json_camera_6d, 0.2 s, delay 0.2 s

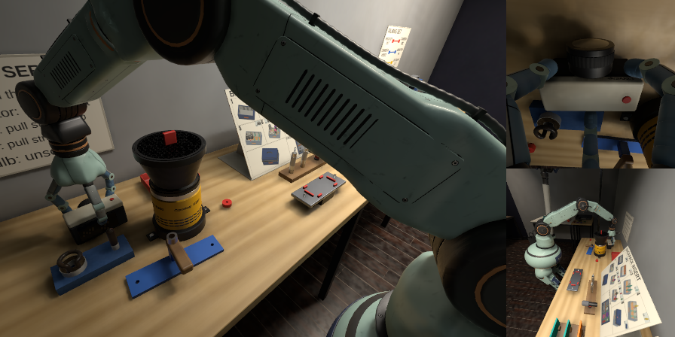R -370 91 552, -8 84 53, 95 -10 29, 82, tips 0 -49 147, 43 25 146, -43 25 146. Base. Camera 1278, 7 -84 -53
{"arm": {"position": [-0.370, 0.091, 0.552], "rotation": [-0.298, -0.526, 0.797, 0.952, -0.096, 0.292], "gripper": 0.082, "thumb": [0.000, -0.049, 0.147], "index": [0.043, 0.025, 0.146], "middle": [-0.043, 0.025, 0.146]}, "base": [0.000, 0.000, 0.000]}

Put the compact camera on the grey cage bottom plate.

{"arm": {"position": [-0.372, 0.101, 0.559], "rotation": [-0.297, -0.527, 0.796, 0.952, -0.095, 0.293], "gripper": 0.052, "thumb": [0.000, -0.036, 0.146], "index": [0.029, 0.017, 0.145], "middle": [-0.030, 0.017, 0.145]}, "base": [0.000, 0.000, 0.000]}
